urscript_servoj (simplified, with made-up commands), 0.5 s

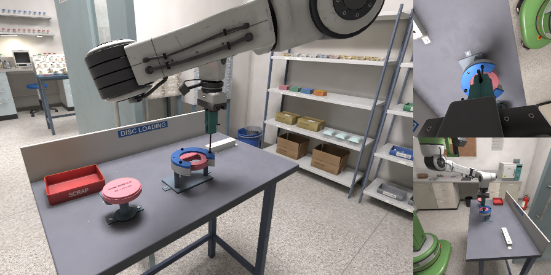R joints -55 72 95 121 -72 -95 33, 668 -45 187, 0 0 -100, -99 16 0, 4. Torso joints 569. Base. Camera 123 438 441, 71 -61 -36, -64 -76 2
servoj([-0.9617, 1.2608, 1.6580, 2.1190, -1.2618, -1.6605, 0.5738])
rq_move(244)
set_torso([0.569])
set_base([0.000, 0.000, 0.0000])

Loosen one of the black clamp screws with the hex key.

servoj([-0.9747, 1.1966, 1.6210, 2.1181, -1.2201, -1.7224, -0.4900])
rq_move(255)
set_base([0.000, 0.000, 0.0002])
